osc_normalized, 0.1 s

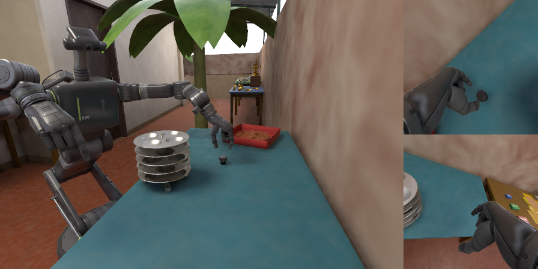R 589 -292 213, 0 21 -98, 100 0 0, 56, tips 15 -1 124, 15 95 125, 6 44 74, -10 40 66, -22 39 59. L 700 239 85, 0 0 -100, -94 -34 0, 27, tips 15 -18 124, 15 -76 125, 6 -44 74, -10 -40 66, -21 -40 59. Base. Camera 1155 -502 407, -58 76 -30, 80 60 -3

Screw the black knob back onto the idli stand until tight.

[0.000, 0.000, 0.000, 0.000, 0.000, 0.000, -0.16, 0.000, 0.000, 0.000, 0.000, 0.000, 0.000, 0.000, 0.000, 0.000, 0.000, 0.000, 0.000, 0.000, 0.000, 0.000, -0.005, -0.004, -0.074, 0.000, 0.000, 0.000, 0.44, 0.000, 0.000, 0.000, 0.000, 0.000, 0.000, 0.000, 0.000, 0.000, 0.000, 0.000, 0.000, 0.000, 0.000, 0.000, 0.000, 0.000, 0.000]
